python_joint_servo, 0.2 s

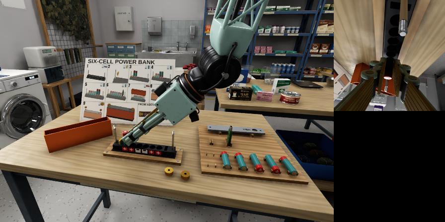R joints 50 57 106 113 37 22, 755 -576 62, 73 0 -69, 0 100 0, 16. Torso joints 223. Base. Camera 552 -119 363, 17 -90 -40, -98 -19 1
arm.servo_j([0.877, 0.989, 1.852, 1.977, 0.654, 0.386])
arm.gripper.move(0.016)
torso.move(0.223)
base.move(0.000, 0.000, 0.000)

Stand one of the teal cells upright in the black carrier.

arm.servo_j([0.876, 0.989, 1.851, 1.974, 0.648, 0.392])
arm.gripper.move(0.029)
